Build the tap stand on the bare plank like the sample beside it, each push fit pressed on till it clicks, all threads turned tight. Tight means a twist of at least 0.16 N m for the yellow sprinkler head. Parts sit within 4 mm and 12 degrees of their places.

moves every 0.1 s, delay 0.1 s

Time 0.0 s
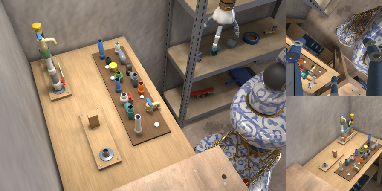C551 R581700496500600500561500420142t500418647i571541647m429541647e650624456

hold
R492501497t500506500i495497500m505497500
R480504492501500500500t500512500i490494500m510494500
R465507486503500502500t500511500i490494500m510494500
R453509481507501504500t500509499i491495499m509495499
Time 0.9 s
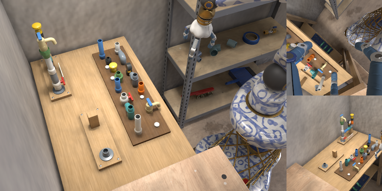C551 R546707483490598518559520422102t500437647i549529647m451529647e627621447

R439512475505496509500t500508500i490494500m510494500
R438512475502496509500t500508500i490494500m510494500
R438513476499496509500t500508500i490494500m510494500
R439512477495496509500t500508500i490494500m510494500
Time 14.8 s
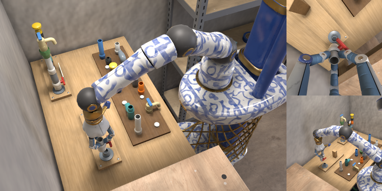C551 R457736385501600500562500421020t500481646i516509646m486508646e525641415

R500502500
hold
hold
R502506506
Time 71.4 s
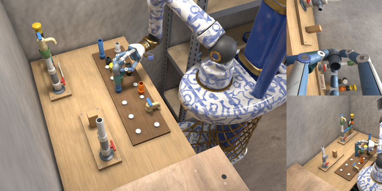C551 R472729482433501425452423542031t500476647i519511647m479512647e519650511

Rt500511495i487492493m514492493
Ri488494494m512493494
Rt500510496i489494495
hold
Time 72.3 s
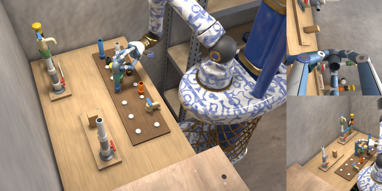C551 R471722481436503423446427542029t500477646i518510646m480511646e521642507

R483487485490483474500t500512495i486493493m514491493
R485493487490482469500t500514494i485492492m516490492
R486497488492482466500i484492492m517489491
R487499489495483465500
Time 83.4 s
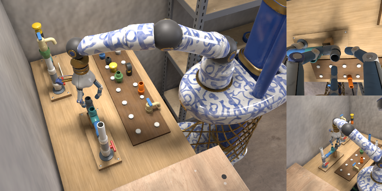C551 R440722434500599490513510599063t500460647i534520647m466519647e518639427

R505485486496464502500
R507495481496460502500e502496503
R507498481496460503500
R507499480495460504500
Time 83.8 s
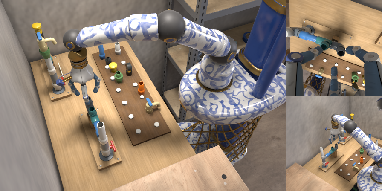C551 R442718428503599486466514593064t500460646i535520647m466520647e519636429

R507500481494460504500
R507500481494460505500
R507500480493460505500
R507501481493461505500
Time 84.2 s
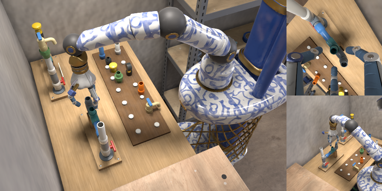C551 R445718420506598481420516558064t500460646i535520647m466520647e520634432

R507503481493460506500
R507505482492460507500
R506507483492461507500e498501502
R504513488492464507500e495504502
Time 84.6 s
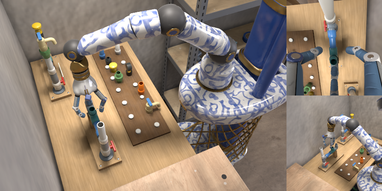C551 R448720412510597476401511503064t500460646i535520647m466520647e519634434

R502520493493467507500
R502524497494476505500
R502524497497486503500
R501516497
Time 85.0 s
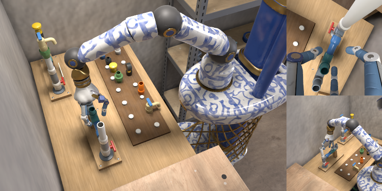C551 R449728409513595472407502462064t500460646i535520647m466520647e516637435

R501506499499499501500
hold
R500499501500500500500
R500500500
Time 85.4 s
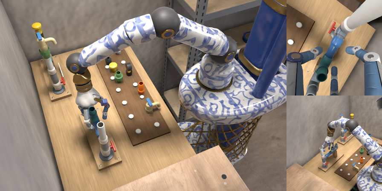C551 R450731409512595472409500460064t500460646i535520647m466520647e515637435

hold
R500500500
R499506498
R499513496
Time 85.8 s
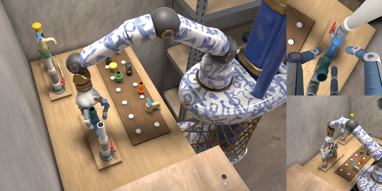C551 R450732408513595472409500460064t500460646i535520647m466520647e515638434

R499517494500501500500
R501518494
R502517495
R502514496
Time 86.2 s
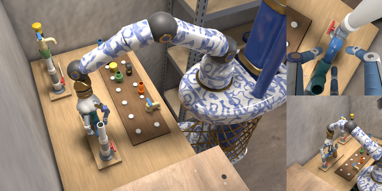C551 R450740406512595472408500460064t500460646i535520647m466520647e513641433

R501508498
hold
hold
Rt500503500i497499500m503498500
Rt500508500i492496500m508495500
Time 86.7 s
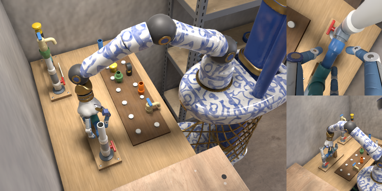C551 R450742405512595472408500460063t500460646i534520647m466520647e513642433

Rt500512500i489494500m511494500
Rt500512500i489494500m511494500
Rt500512500i489493500m511494500
Rt500507500
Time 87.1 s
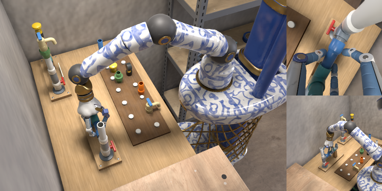C551 R450741405512595472408500460035t500473647i523514648m479512647e513642433

Rt500503498i495497497m504497497
Rt500508495i489492493m509494494
Rt500514493i483488489m514491491
Ri486489492m511493494
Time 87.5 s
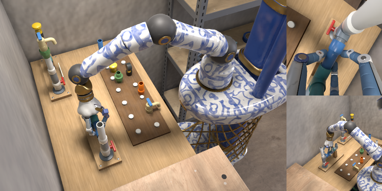C551 R450742405512595472408500460027t500474646i517513645m486509643e513642433

Rt500517493i488488493m508493496
Rt500517493i498492499m505492497
Rm504491497
Ri499491498m504490496
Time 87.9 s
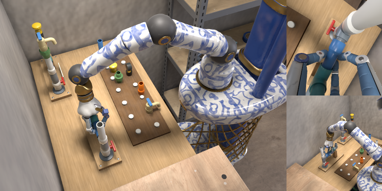C551 R450742405512595472408500460021t500475646i511510643m488510643e513642433

hold
Ri499490497m504489496
R501499499502500502500
R502498498504500503500i500490498m503489496
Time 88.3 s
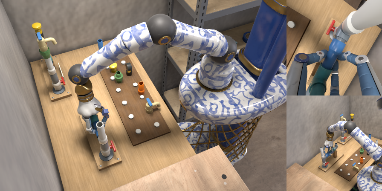C551 R450741405511596473408499460021t500475646i511509642m488509643e513641432

R502498497
R502499497i501489499m503489497
R502499496501500500500
R503499495502500500500i502489499m502489497
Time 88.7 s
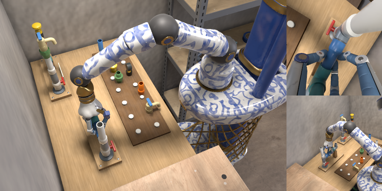C551 R451741404510597476408499460021t500474646i511509643m487508644e515640431

R503499494502500501500
R503499493502500501500i504489499m502489496
R503499493502500501500
R503500493
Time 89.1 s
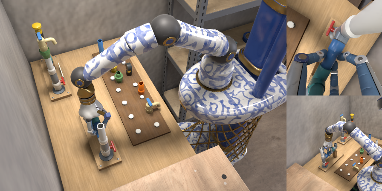C551 R451741403508597479408499460021t500474646i510509642m486508644e516640429

R502501497499500499500i506490500m503489496
R500502501497500498500
R498503506495501497500
R496505509493501497500
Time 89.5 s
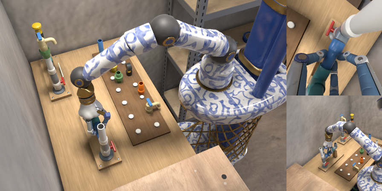C551 R451741404510596476408500460021t500474646i511509643m487507643e515641430

R497504508494501498500
Rt500513495i506494501m498494500
hold
hold
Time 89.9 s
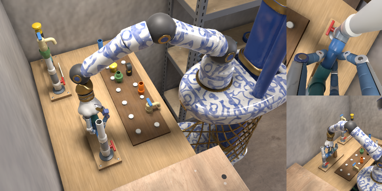C551 R450742406512595470408499461022t500474646i512509643m487508644e512641433

Rt500516494
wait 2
R499499502
hold
Rt500516493i505493500m499492498
Rt500518492i504491500m501490497
R500499501t500514494i500497499m501493497
R500499500t500505498i501498500m500497499
Rt500499500i501500500m499500500
Rt500498500i502500500m498500500
Rt500498500i503501500m497501500
Rt500498500i504501501
Rt500495500i509504502m492504501
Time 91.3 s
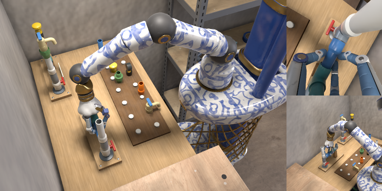C551 R450742406512595470408499461026t500471647i513511643m486510644e512641434

Rt500490500i518508503m482509502
Rt500490500i523511502m479510502
R501500499t500494500i519508502m486507502
R501500498t500499500i507503501m494503501
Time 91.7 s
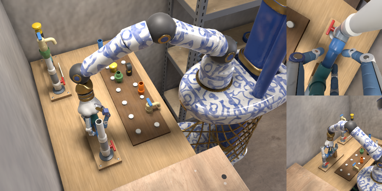C551 R450742406512595471408499461058t500461647i531519646m469518646e512641434

hold
Ri497499500
Ri498499500
hold
R499493503
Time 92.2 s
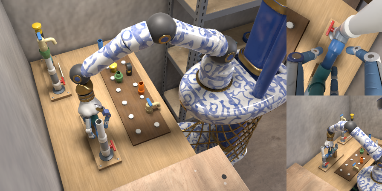C551 R450742405512595471408499461063t500461647i534520647m466520647e513641433

R498481506
R497466509
R496452511500500501500
R499449519500499506500e522472510
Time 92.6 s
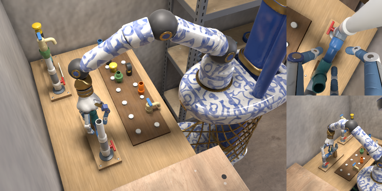C551 R449729409511595470408499461063t500461647i534520647m466520647e516636436

R507457531499500512500
R513471544499500517500t500505500i496497500m504497500
R515486556501501520500
R515497561504501519500t500506500i496497500m504497500
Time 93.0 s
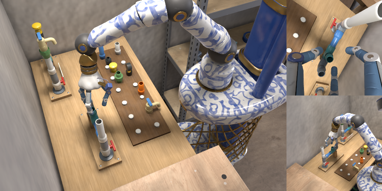C551 R452716426489595470410477462056t500465647i532518647m468518647e531619445

R515500562507502517500t500505500i495498500m505498500
R515500562509502512500t500501500i498499500m502499500
R515500563510503507500t500505498i494497498m506497498
R514500565511503503500t500501500i498499500m502499500
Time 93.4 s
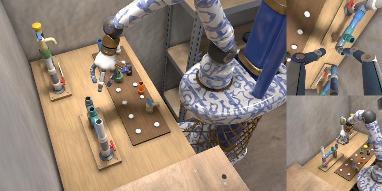C551 R457716449471593478415465461049t500468647i528516647m472516647e543612455

R513500564512503500500t500505499i495497499m505497499
R512502563512503496500t500509497i489494496m511494496
R512504563510503490500t500499501i501500501m500500501
R510515558508502485500
